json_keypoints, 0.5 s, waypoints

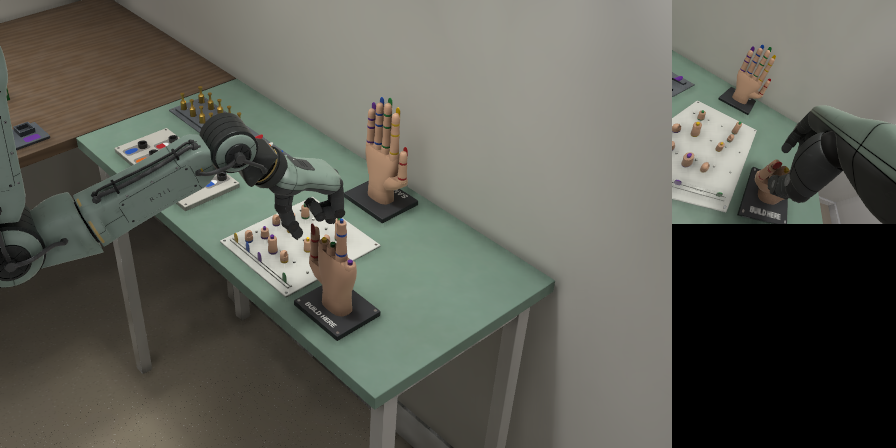R 530 47 158, 11 2 -99, 99 9 11, 26, tips 19 25 149, 20 88 150, 8 52 89, -14 49 80. Base. Camera 74 -1067 1066, 32 73 -60, 91 -41 0
{"arm": {"points": [516.1, 44.7, 277.3, 506.6, 45.2, 155.5, 552.5, 49.2, 160.8], "thumb": [19.5, 24.5, 148.7], "index": [19.5, 88.0, 150.0], "middle": [8.2, 52.0, 89.1], "ring": [-13.5, 48.6, 79.6]}, "base": [0.0, 0.0, 0.000]}

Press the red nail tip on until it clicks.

{"arm": {"points": [515.2, 58.6, 256.6, 492.8, 57.4, 136.5, 538.6, 61.3, 136.8], "thumb": [19.2, 24.7, 148.6], "index": [19.2, 87.2, 150.0], "middle": [8.2, 51.4, 88.6], "ring": [-13.5, 48.6, 79.8]}, "base": [0.0, 0.0, -0.001]}
